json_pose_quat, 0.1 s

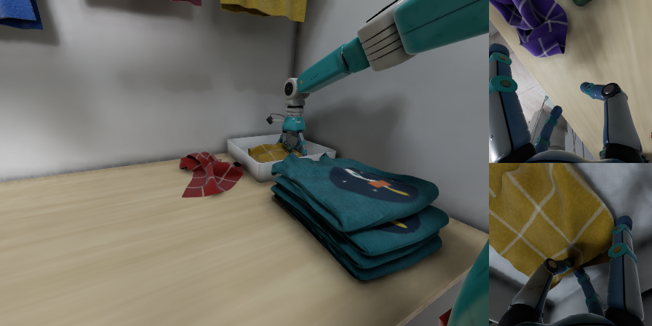R 523 -604 831, 0 0 -100, -29 -96 0, 0, tips 0 -1 122, 84 0 118, 0 13 122, -78 0 121. L 433 301 971, 0 0 -100, 100 0 0, 43, tips 0 29 123, 96 0 108, 0 -28 124, -95 0 110. Base. Head -40 22. Camera 148 -60 1034, 71 -60 -37, -64 -77 0
{"right": {"position": [0.523, -0.604, 0.831], "rotation": [0.000, 0.989, -0.147, 0.002], "gripper": 0.000, "thumb": [0.000, -0.001, 0.122], "index": [0.084, 0.000, 0.118], "middle": [0.000, 0.013, 0.122], "ring": [-0.078, 0.000, 0.121]}, "left": {"position": [0.433, 0.301, 0.971], "rotation": [0.001, -0.705, -0.709, -0.001], "gripper": 0.043, "thumb": [0.000, 0.029, 0.123], "index": [0.096, 0.000, 0.108], "middle": [0.000, -0.028, 0.124], "ring": [-0.095, 0.000, 0.110]}, "base": [0.000, 0.000, 0.000], "head": [-0.698, 0.383]}

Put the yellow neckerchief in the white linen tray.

{"right": {"position": [0.522, -0.605, 0.831], "gripper": 0.013, "thumb": [0.000, -0.017, 0.123], "index": [0.095, 0.000, 0.110], "middle": [0.000, 0.017, 0.123], "ring": [-0.092, 0.000, 0.112]}, "left": {"gripper": 0.044, "thumb": [0.000, 0.028, 0.123], "index": [0.096, 0.000, 0.109], "ring": [-0.096, 0.000, 0.109]}}
